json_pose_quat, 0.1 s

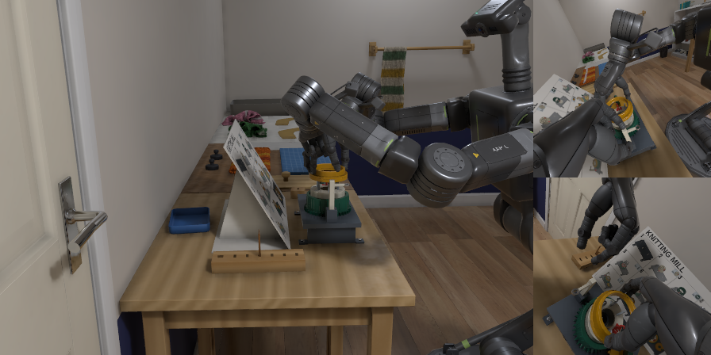R 522 31 176, 2 1 -100, 92 40 2, 78, tips 16 1 124, 24 94 126, 6 94 125, -10 43 56, -22 42 51. L 516 155 216, -37 -11 -92, -9 99 -8, 13, tips 15 -27 124, 16 -67 126, 7 -43 74, -10 -40 66, -22 -39 60. Base. Camera 613 1304 498, 5 -96 -26, -100 -5 -2
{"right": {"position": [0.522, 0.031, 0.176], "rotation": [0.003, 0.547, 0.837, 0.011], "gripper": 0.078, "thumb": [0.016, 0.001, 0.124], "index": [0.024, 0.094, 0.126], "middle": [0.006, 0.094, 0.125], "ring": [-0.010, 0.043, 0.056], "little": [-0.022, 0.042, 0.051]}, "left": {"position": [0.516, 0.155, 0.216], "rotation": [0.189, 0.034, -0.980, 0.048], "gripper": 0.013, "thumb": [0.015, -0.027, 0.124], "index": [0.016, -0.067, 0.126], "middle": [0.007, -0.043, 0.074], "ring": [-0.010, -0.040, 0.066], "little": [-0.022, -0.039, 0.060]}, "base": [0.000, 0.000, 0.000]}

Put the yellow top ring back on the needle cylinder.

{"right": {"position": [0.521, 0.031, 0.161], "gripper": 0.063, "thumb": [0.018, 0.042, 0.119], "index": [0.021, 0.071, 0.126], "middle": [0.007, 0.073, 0.123], "ring": [-0.011, 0.042, 0.056]}, "left": {"middle": [0.007, -0.044, 0.073], "ring": [-0.010, -0.041, 0.066], "little": [-0.021, -0.039, 0.060]}}
